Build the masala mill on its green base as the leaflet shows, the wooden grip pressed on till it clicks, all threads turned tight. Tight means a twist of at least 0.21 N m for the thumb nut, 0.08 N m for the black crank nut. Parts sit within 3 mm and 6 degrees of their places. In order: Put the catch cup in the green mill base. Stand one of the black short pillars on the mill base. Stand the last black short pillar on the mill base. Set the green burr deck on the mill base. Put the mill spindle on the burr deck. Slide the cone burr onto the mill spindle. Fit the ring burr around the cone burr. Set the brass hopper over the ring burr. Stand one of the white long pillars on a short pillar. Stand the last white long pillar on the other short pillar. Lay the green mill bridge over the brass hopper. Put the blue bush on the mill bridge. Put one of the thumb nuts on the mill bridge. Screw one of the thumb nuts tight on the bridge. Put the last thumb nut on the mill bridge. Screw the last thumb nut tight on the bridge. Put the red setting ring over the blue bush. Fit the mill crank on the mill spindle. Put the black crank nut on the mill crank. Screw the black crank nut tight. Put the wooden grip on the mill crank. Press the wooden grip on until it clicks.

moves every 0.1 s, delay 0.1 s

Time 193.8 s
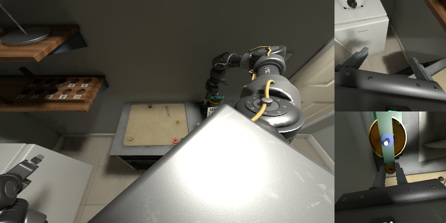C553 R580661406500600500482500402025e599561357 L361619269439570538554500584110e427641213 E459554

R500502501500558500500
R500502501500558500500e500501500
R500502502500557500500
R500502502500558500500
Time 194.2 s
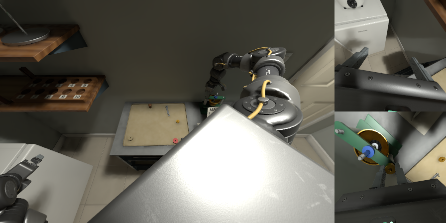C553 R580661406500600500424500435025e599561357 L361619269439570538554500584110e427641214 E459554

R500502502500558500500
R500502502500558500500
R501502502500558500500
R501502502500559500500
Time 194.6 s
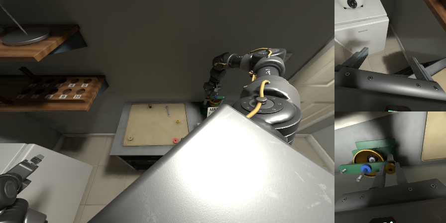C553 R580661406500600500400500507025e599562356 L361619269439569538554500584110e427640214 E459554

R501502502500555500500e500501499
R501502502500536500500
hold
hold
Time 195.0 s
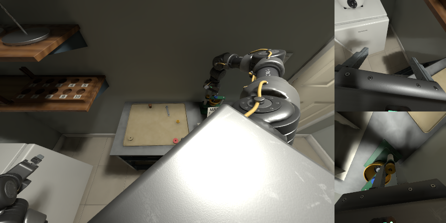C553 R580661406500600500422500563025e599563356 L361619269439570538554500584110e427640214 E459554

hold
R501501502
R501500502501501500510
hold
hold
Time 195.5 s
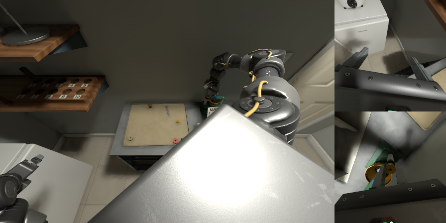C554 R580661406500600500423500564026e599563356 L361619269439570538554500584110e427640213 E459554

hold
R501500500500496500500
R500499500500478500500
R500499500500459500500
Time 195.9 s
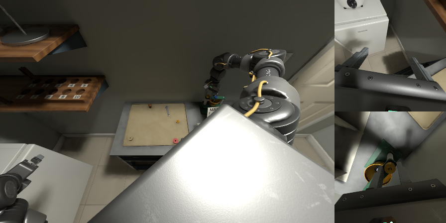C554 R580661406500600500417500555035e599563356 L360619269439570538554500584110e427640213 E459554

R499499500500447500500
R500500499500444500500
R500500500500444500500e499494501
R500500500500444500500
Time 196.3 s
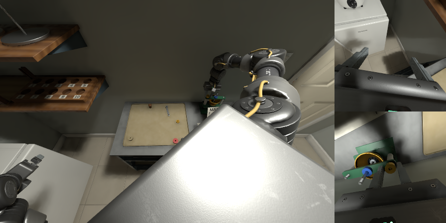C554 R580661406500600500401500485035e599562356 L360619269439570538554500584110e427640213 E459554

R500499500500443500500
R500500499500444500500
R500500500500444500500
R500500500500444500500
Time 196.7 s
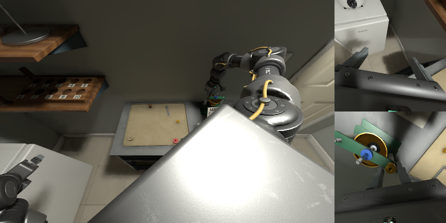C554 R580661406500600500440500420035e599561356 L361620269439570538554500584110e427640213 E459554

R500500500500443500500
R499500500500443500500
R499500499500443500500
R500499499500444500500
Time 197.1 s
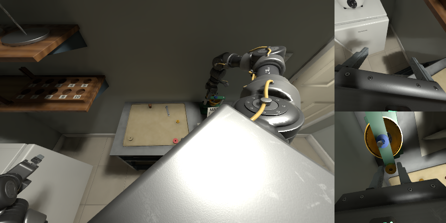C554 R580661406500600500522500402035e598560357 L360619269439570538554500584110e427640213 E459554

R500499499500444500500
R500500500500447500500
R500500500500465500500e498495502
R500500500500485500500
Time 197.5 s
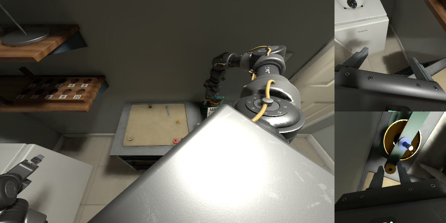C554 R580661406500600499571500430035e598559357 L360619269439570538554500584110e427640213 E459554

hold
R500500499500500500480
hold
hold
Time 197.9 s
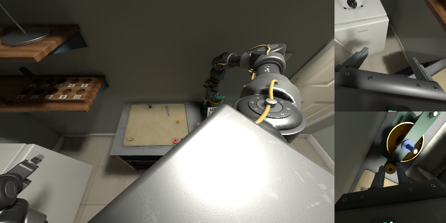C554 R580661406500600500573500432025e598559357 L360620269439570538554500584110e427640213 E459554

hold
R500500500500504500500
R500500500500522500500
R500500500500542500500
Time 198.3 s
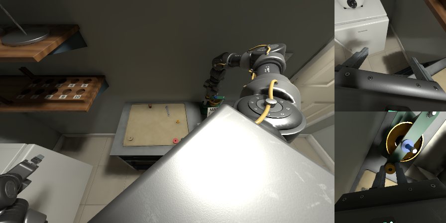C554 R580661406500600500565500424025e598559357 L360620269439570538554500584110e427640213 E459554

R500500500500554500500
R500500500500556499500
R500500500500557499500
R500500501500557500500
